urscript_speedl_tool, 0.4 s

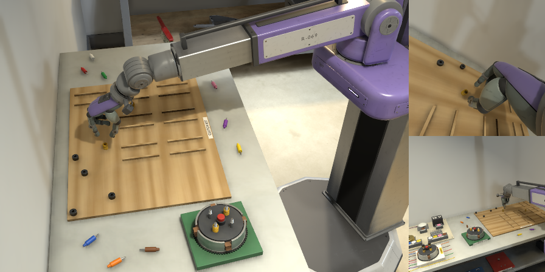R -280 927 1046, 0 100 0, -100 0 8, 12, tips 15 26 122, 16 69 122, 7 37 86, -8 32 78, -18 32 70. Base. Camera 1847, 0 67 74, 100 0 0

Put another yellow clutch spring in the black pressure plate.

speedl(in_tool([0.023, 0.000, 0.071, 0.00, 0.02, -0.02]), a=5)
rq_move(224)
set_thumb([0.000, 0.000, 0.000])
set_index([0.000, 0.000, 0.000])
set_middle([0.000, 0.000, 0.000])
set_ring([0.000, 0.000, 0.000])
set_little([0.000, 0.000, 0.000])
set_base([0.000, 0.000, 0.000])
